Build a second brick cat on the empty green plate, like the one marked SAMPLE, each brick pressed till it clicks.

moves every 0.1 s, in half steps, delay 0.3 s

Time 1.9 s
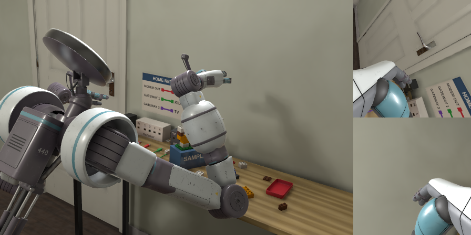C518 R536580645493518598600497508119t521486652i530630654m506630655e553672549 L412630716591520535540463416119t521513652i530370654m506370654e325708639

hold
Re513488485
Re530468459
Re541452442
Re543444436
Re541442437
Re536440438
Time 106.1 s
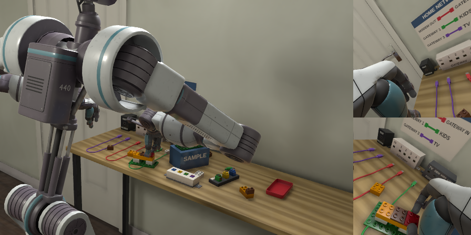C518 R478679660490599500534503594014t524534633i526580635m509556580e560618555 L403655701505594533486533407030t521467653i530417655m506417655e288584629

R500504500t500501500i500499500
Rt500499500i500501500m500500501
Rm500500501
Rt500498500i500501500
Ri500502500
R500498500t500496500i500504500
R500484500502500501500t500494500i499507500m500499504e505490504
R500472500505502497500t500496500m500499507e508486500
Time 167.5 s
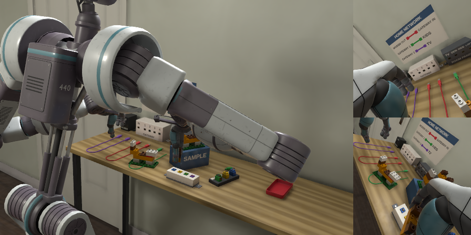C518 R504655613500600499504501600059t522518653i530597654m506597654e579606499 L434655679506595531472532409069t521487653i530397654m506397654e315641605

R452522594500514500500e445550611 L435502534
R459520598501512498500e444538604 L447500530
R464522596501512498500e446530594 L462502520
R466516590501512498500e447522584 L475498513
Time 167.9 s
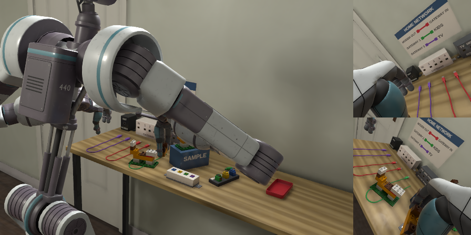C518 R490658630500600499515501599059t522518653i530597654m506597654e569621525 L416655689506595532471532410070t521487653i530397654m506397654e298625603

R470516575500510500500e454518567 L486500506
R477514560502506501500e463514551
R485512541503504499500e475508534
R491506529503504499500t500515498
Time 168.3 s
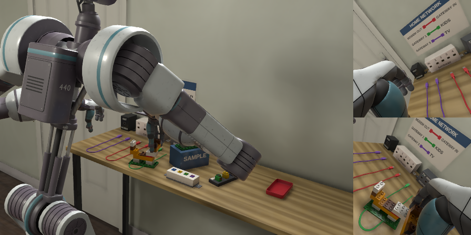C518 R481661650500600498525502597059t522518653i530597654m506597654e557628545 L407655694506595532472532410070t521487653i530397654m506397654e292618601

R495502515
hold
hold
hold
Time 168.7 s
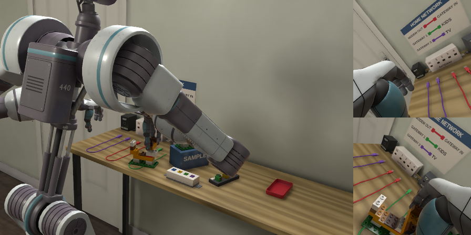C518 R478663660501600498529501596059t522518653i530597654m506597654e551630554 L406655694506594532472532410070t521487653i530397654m506397654e291617601

R500508500
R498514499502500501500
R496516499 L500502500
R497512497502500501500
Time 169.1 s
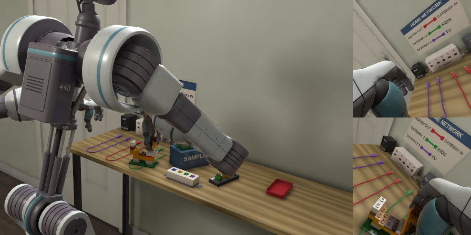C518 R477664660501600499529501596059t522518653i530597654m506597654e550630554 L406655694506595532472532410070t521487653i530397654m506397654e291617601

R498508499
R500508500
R500506500
R500506500
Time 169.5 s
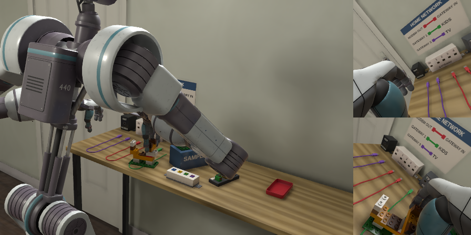C518 R477666660500600500529500596059t522518653i530597654m506597654e550631553 L406655694506595532472532410070t521487653i530397654m506397654e291618601

R500504500
hold
hold
R500508500t501520497i499487498m501493498
R500512500t501522497i499486498
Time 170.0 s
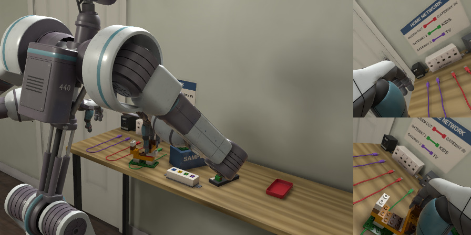C518 R477667660500600500529500596059t522518653i530596654m506597654e549632552 L406655694506594532472532410070t521487653i530397654m506397654e291618601

R501514498501500503500m500493499
R503520499503500505500
R503522497505500506500
R503522497505500506500
hold
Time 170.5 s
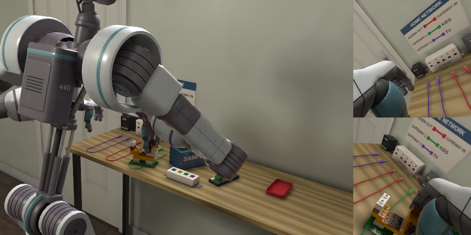C518 R476668660500600501529499596058t521518653i530596654m506596654e549632552 L406655694506594532472532410070t521487653i530397654m506397654e291618601

hold
hold
R501510498t501511499i500493499m500496499
R501502498t500501500i500500501m500499500e506496502
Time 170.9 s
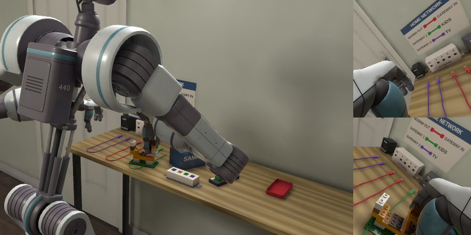C518 R477669660496600504529498596058t521518653i529596654m505597654e550633549 L406655693506594532472532410070t521487653i530397654m506397654e291618601

R500502500t500499500i500501500m500501500
R502502501t500499500
Rm500501500
R500498500t500499500i500501500m500501500
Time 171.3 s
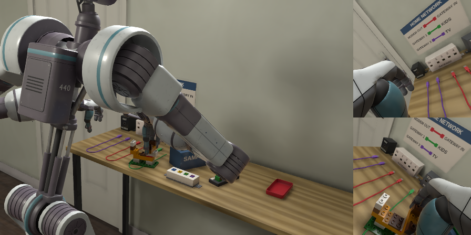C518 R477668660496600503529498596060t521517653i530598655m505598654e550633549 L406656694506595532472532410070t521487653i530397654m506397654e291618601

R500484500t500495500i500505500m500505500
R501464498t500494500i500507500m500505500
R500448492503500499500t500496500i500505500
R503442478505500497500t500499500i500501500
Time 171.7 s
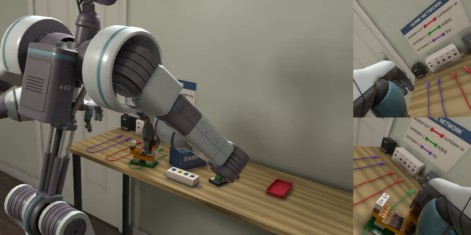C518 R477668660496600503529498596063t521515653i530599654m505599654e551633549 L406655694506594532472532410070t521487653i530397654m506397654e291618601

R510454447511500493500e528488465
R520470416516500488500t500502500i500499500e538492430
R530484396519500487500i500499500e543496402
R542490394519500487500e546492386
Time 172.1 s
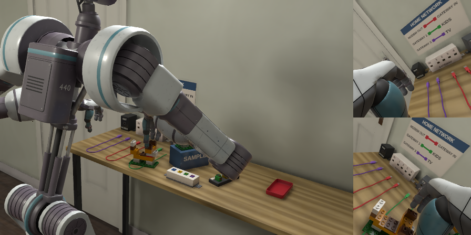C518 R477658657497600506529495596073t521511653i530604654m505604654e552631550 L406655694506595532472532410070t521487653i530397654m506397654e291618601

R556494402518500489500e549478377
R569500415516500490500e551464371
R583504428511500491500e551450371
R591506436509500492500e547438376
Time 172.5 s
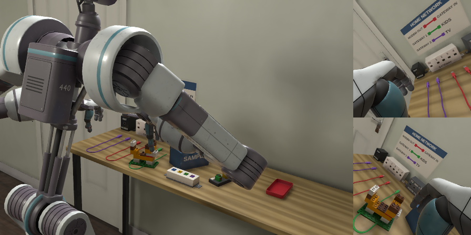C518 R485654637506598520528479594071t521512653i530604654m505604654e561629531 L406655694506594532472533410070t521487653i530397654m506397654e291618601

R594506454506500495500e543430390
R594508468503500497500e535432408
R583506482e526440431
R569508488e520452450
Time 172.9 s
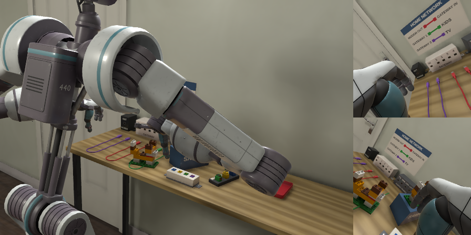C518 R502654623512595529527469591071t521513653i530603654m505604654e571619505 L406655694506594532472533410070t521487653i530397654m506397654e291618601

R550504495e513464466
R533504496
R515500498
R504502499
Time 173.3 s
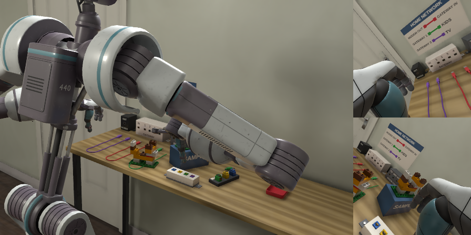C518 R519655620513595529526468591071t521513653i530603654m505604654e577607489 L406655694506595532472532410070t521487653i530397654m506397654e291618601

hold
hold
hold
hold
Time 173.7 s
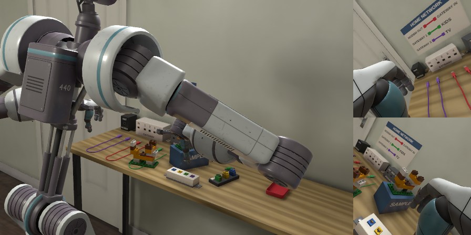C518 R522656619513595529526468591071t521513653i530603654m505604654e578604486 L406655694506595532472532410070t521487653i530397654m506397654e291618601

hold
hold
hold
hold
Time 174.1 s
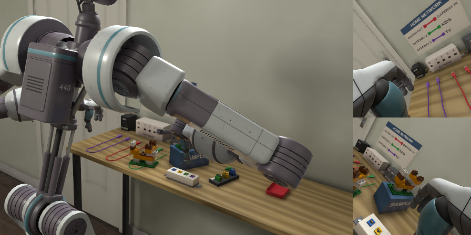C518 R522655619513595529526468591071t521513653i530603654m505604654e578604486 L406655694506595532472532410070t521487653i530397654m506397654e291618601

hold
hold
hold
hold
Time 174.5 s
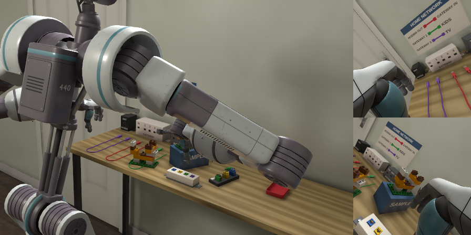C518 R522655619513595529526468591071t521513653i530603654m505604654e578604486 L406655694506595532472532410070t521487653i530397654m506397654e291618601

done
